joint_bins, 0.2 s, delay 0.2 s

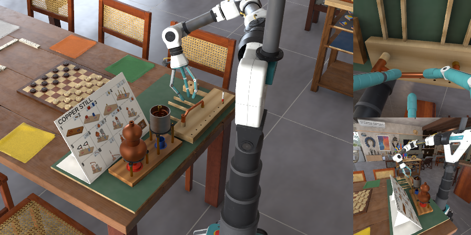R joints 65 76 -94 88 -74 80 -38, 337 -384 144, -36 29 -89, -70 -71 5, 40, tips 0 -26 200, 23 13 199, -23 13 200. Torso joints 479. Base. Camera -121 1396 1496, 22 -75 -63, -96 -28 0

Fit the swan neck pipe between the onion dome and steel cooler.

128 128 128 128 128 128 128 58 128 128 128 128 128 128 128 128 128 128 128 128 128
